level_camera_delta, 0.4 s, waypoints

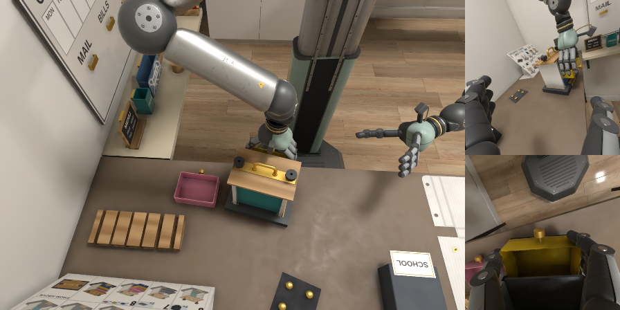R 90 768 451, -2 100 0, 96 2 -29, 123, tips 0 -76 145, 23 48 149, 0 65 146, -23 65 146. L 370 689 414, -93 12 -35, -27 44 85, 126, tips 0 88 138, 23 -86 139, 0 -86 139, -23 -86 140. Base. Camera 1661, -3 86 51, 100 3 0

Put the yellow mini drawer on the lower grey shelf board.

R500501500500500500502t500499500i500501500m500501501r500501501 L500500500t500500500i500500500m500500500r500500500 B500500500
